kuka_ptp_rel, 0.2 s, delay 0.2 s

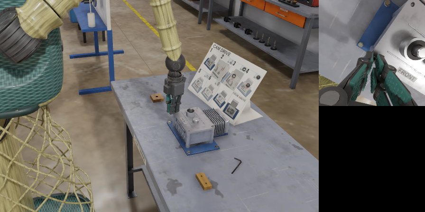R joints 127 -16 2 111 28 -15 145, 655 -98 977, 0 0 -100, 37 -93 0, 8. Torso joints 846. Base. Camera 260 -1306 1757, 22 83 -52, 97 -25 3

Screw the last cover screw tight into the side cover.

PTP_REL {A1 0.04, A2 -0.05, A3 0.00, A4 0.06, A5 0.01, A6 0.08, A7 0.02}
GRIP(0.0)
